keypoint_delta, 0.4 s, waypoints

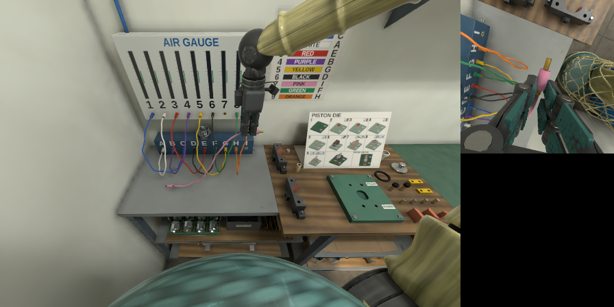R 61 333 460, -1 100 1, 7 1 -100, 13. Base. Camera 1564, 0 70 72, 100 0 0

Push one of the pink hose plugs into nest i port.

R559559540478497505494501538 B500500500
